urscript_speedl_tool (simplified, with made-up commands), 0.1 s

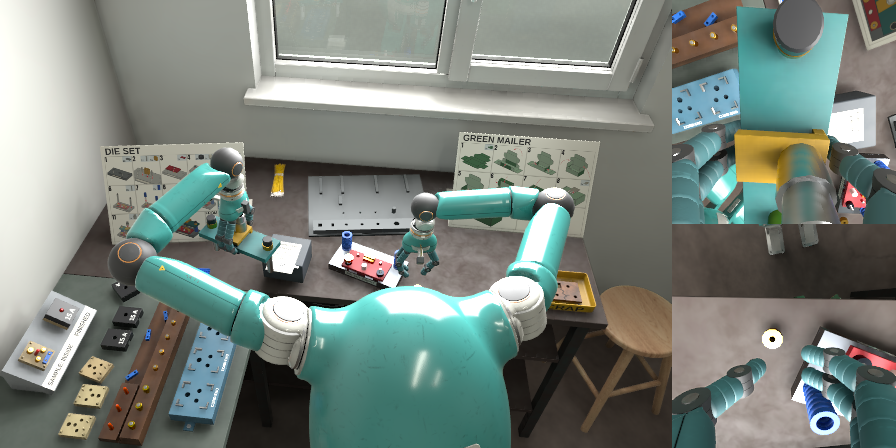R 229 1147 1006, 0 100 -1, -100 0 4, 32, tips 0 -25 145, 12 24 146, -12 24 147. L -236 991 977, 1 100 0, 44 0 90, 65, tips 0 41 145, 12 -41 146, -12 -41 146. Base. Camera 1979, 1 69 72, 100 -1 0

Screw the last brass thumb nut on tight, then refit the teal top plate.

right: speedl(in_tool([0.036, -0.048, 0.093, 0.00, 0.03, -1.59]), a=5)
right: rq_move(191)
right: set_thumb([0.000, 0.000, 0.000])
right: set_index([0.000, 0.000, 0.000])
right: set_middle([0.000, 0.000, 0.000])
left: speedl(in_tool([0.000, 0.000, 0.000, 0.00, 0.00, 0.00]), a=5)
left: rq_move(154)
left: set_thumb([0.000, 0.000, 0.000])
left: set_index([0.000, 0.000, 0.000])
left: set_middle([0.000, 0.000, 0.000])
set_base([0.000, 0.000, 0.00])
